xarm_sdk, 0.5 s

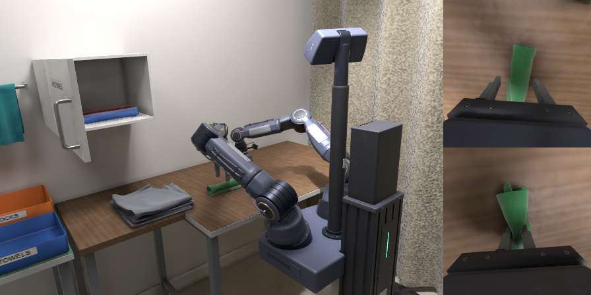R 552 -67 26, -17 0 -99, -99 3 17, 20. L 546 74 76, -2 0 -100, 100 -1 -2, 70. Base. Camera -684 951 665, 78 -56 -28, -59 -80 -6
right.set_servo_cartesian([552.0, -66.5, 26.1, 170.3, -0.1, -91.5])
right.set_gripper_position(152)
left.set_servo_cartesian([545.9, 74.3, 75.5, -178.7, 0.2, 89.5])
left.set_gripper_position(539)
base.move(0.0, 0.0, 0.0)

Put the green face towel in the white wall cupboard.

right.set_servo_cartesian([551.9, -66.4, 25.6, 170.3, -0.1, -91.5])
right.set_gripper_position(136)
left.set_servo_cartesian([553.5, 70.2, 74.8, -172.0, 0.2, 89.5])
base.move(0.0, -0.1, 0.0)
